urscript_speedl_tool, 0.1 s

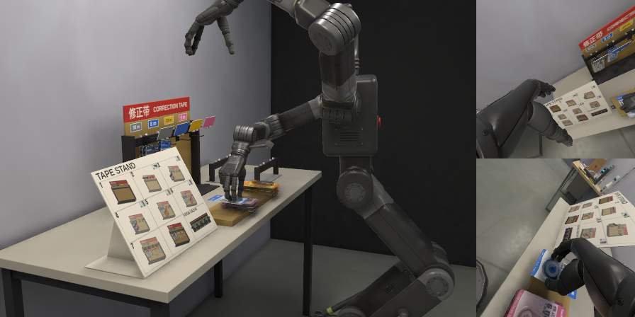R -11 456 1666, -1 100 0, -44 -1 -90, 44, tips 15 17 124, 24 75 125, 7 76 126, -10 40 60, -21 39 54. L -74 -25 1453, 0 100 0, 97 0 -26, 96, tips 15 12 123, 21 -106 124, 4 -106 125, -13 -107 122, -28 -104 102. Base. Camera 542, 0 19 98, 100 1 0

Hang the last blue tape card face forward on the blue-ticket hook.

speedl(in_tool([-0.104, -0.044, -0.097, -0.05, -0.58, -0.01]), a=5) # right
rq_move(179) # right
set_thumb([0.000, 0.000, 0.000]) # right
set_index([0.000, 0.000, 0.000]) # right
set_middle([0.000, 0.000, 0.000]) # right
set_ring([0.000, 0.000, 0.000]) # right
set_little([0.000, 0.000, 0.000]) # right
speedl(in_tool([0.000, 0.000, 0.000, 0.00, 0.00, 0.00]), a=5) # left
rq_move(0) # left
set_thumb([0.000, 0.000, 0.000]) # left
set_index([0.000, 0.000, 0.000]) # left
set_middle([0.000, 0.000, 0.000]) # left
set_ring([0.000, 0.000, 0.000]) # left
set_little([0.000, 0.000, 0.000]) # left
set_base([0.000, 0.000, 0.00])
